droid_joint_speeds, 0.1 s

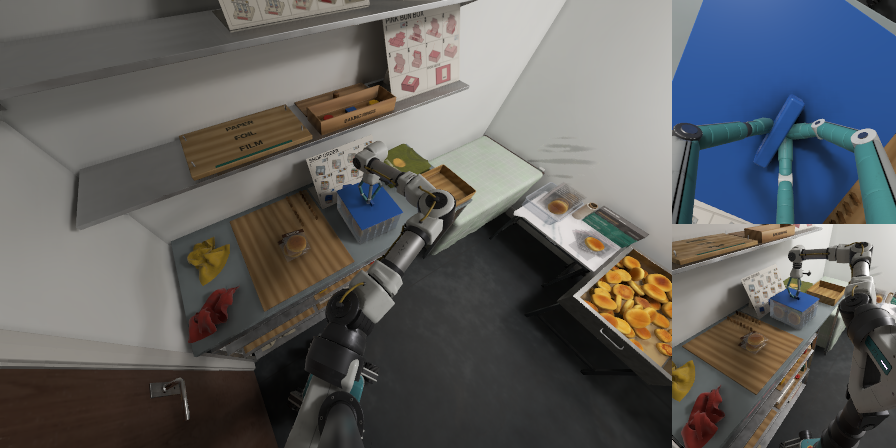R joints 59 120 -74 89 106 -79 -78, 136 -816 168, -1 1 -100, 67 74 0, 9, tips 0 -18 198, 5 5 196, -5 5 197. Torso joints 391. Base. Head -68 56. Camera 14 -79 1054, 21 -51 -84, -93 -37 0

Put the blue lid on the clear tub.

[0.00, 0.01, 0.02, 0.00, 0.00, -0.02, 0.00, 0.94, 0.000, -0.013, 0.001, 0.010, 0.005, -0.003, -0.010, 0.004, -0.003, 0.000, 0.000, 0.000, 0.00, 0.00, 0.00]
